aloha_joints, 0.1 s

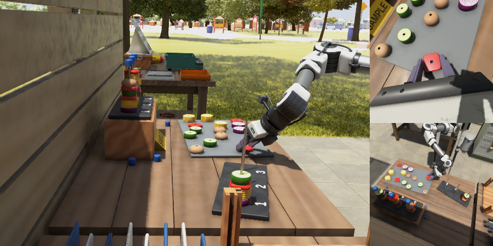R joints 58 99 -106 104 -124 95 121, 773 -226 29, 20 -68 -71, -96 -29 0, 41. Torso joints 569. Base. Camera 1359 780 403, -34 -90 -26, -94 34 3
[1.021, 1.721, -1.854, 1.816, -2.171, 1.664, 2.120, 0.37, 0.569, 0.000, 0.000, 0.000]

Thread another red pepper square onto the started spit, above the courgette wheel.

[1.025, 1.735, -1.839, 1.821, -2.157, 1.671, 2.111, 0.35, 0.569, 0.000, 0.000, 0.000]
